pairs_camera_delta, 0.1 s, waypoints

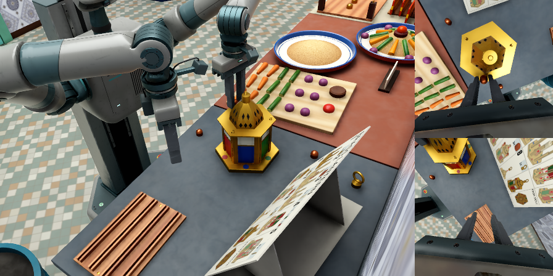R -77 28 805, 8 74 67, 23 64 -73, 42. L 86 -112 1071, 8 74 67, -77 47 -43, 27. Base. Camera 794, -8 -74 -67

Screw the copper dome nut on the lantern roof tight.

R: position x=+0 y=+0 z=-1 rotation rx=-0.2 ry=-0.3 rz=-0.2 | L: position x=-1 y=+0 z=+0 rotation rx=+2.8 ry=+25.1 rz=+22.8 grip=-12 | base forward=+0 left=+0 turn_left=+0.0
